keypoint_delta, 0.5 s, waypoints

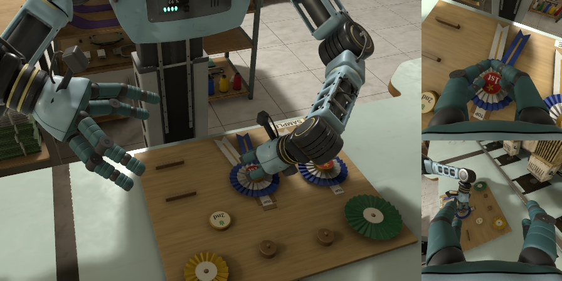R -99 359 417, 86 52 0, -5 8 -100, 112, tips 19 -66 131, 19 66 131, -19 66 131, -19 -66 131. L 95 632 648, -43 75 51, 77 1 64, 0, tips 19 5 132, 19 -9 132, -19 -20 131, -19 22 131. Base. Camera 1510, 0 66 75, 100 0 0

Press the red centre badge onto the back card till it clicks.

R501501497501501499501501500 L502494500503500503497500497t500500498i500502498m500502499r500496499 B500500500
